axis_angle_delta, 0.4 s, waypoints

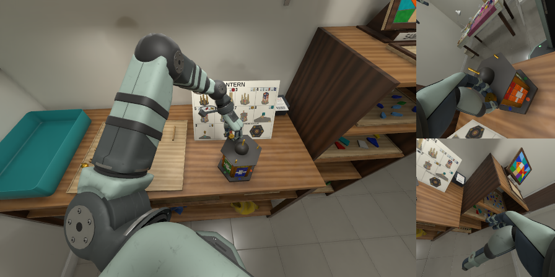R 404 -253 422, 1 0 -100, 100 0 1, 81, tips 13 -10 103, 18 89 104, 3 90 105, -11 90 102. L 507 180 169, 3 1 -100, 16 99 1, 17, tips 13 -25 104, 20 -53 105, 5 -55 105, -8 -36 47. Base. Head 33 53. Camera 117 40 684, 50 33 -80, 55 -84 0

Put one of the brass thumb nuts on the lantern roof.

right position: 0.0 0.0 0.0; rotation: -0.96 0.29 -0.04 0.1
left position: -0.1 0.3 -0.1; rotation: 0.01 0.01 -1.00 45.9; gripper: 0.2; thumb: 0.0 -1.5 -0.5; index: -0.1 0.5 -0.2; middle: 0.0 1.0 -0.4; ring: 0.0 0.0 0.0
base: 0.0 0.0 0.0
